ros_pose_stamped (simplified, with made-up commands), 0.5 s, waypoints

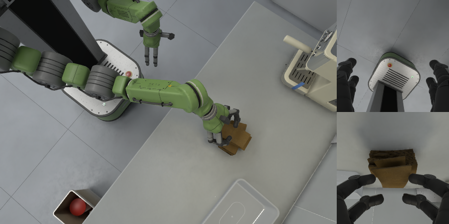R 801 61 892, 65 10 -75, -16 99 0, 52, tips 19 -35 133, 18 33 132, -18 23 129, -18 -24 129. L 339 207 729, 0 0 -100, 48 -88 0, 126, tips 18 74 147, 18 -74 147, -18 -74 147, -18 74 147. Camera 695 -131 1702, -13 14 -98, 80 60 -2
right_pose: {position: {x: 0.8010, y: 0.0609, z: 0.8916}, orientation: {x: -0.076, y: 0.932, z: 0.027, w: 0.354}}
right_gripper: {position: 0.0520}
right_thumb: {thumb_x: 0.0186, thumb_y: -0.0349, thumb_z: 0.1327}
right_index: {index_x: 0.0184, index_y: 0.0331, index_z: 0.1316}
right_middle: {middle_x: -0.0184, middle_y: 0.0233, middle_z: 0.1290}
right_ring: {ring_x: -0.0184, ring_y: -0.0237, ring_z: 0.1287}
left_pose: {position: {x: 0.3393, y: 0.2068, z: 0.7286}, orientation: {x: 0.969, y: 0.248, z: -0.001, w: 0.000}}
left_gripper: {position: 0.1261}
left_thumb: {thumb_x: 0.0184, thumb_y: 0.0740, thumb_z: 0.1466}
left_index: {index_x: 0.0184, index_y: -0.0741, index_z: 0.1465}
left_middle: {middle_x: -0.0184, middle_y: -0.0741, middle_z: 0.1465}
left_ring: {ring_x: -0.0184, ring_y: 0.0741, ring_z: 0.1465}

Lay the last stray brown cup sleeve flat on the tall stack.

right_pose: {position: {x: 0.8161, y: 0.0633, z: 0.8686}, orientation: {x: -0.087, y: 0.928, z: 0.034, w: 0.359}}
right_gripper: {position: 0.0367}
right_thumb: {thumb_x: 0.0186, thumb_y: -0.0280, thumb_z: 0.1302}
right_index: {index_x: 0.0184, index_y: 0.0235, index_z: 0.1287}
right_middle: {middle_x: -0.0184, middle_y: 0.0239, middle_z: 0.1285}
right_ring: {ring_x: -0.0184, ring_y: -0.0239, ring_z: 0.1285}
left_pose: {position: {x: 0.3394, y: 0.2071, z: 0.7285}, orientation: {x: 0.969, y: 0.248, z: -0.002, w: 0.000}}
